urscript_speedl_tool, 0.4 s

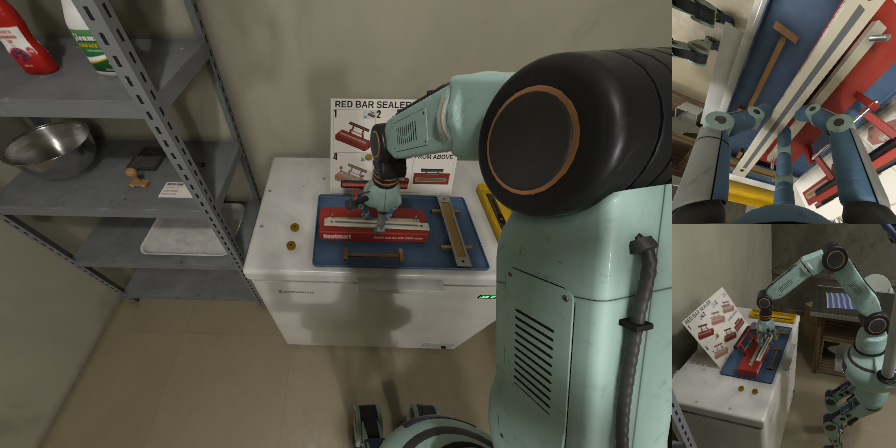R 110 553 442, 0 100 1, 2 -1 100, 26, tips 0 -23 146, 17 11 148, -17 10 148. Base. Head 0 52. Camera 665, 0 79 62, 100 0 0

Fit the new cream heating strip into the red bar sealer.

speedl(in_tool([0.000, 0.105, -0.001, 0.00, 0.00, -0.02]), a=5)
rq_move(235)
set_thumb([0.000, 0.000, 0.000])
set_index([0.000, 0.000, 0.000])
set_middle([0.000, 0.000, 0.000])
set_base([0.000, 0.000, 0.000])
set_head([0.00, 0.00])
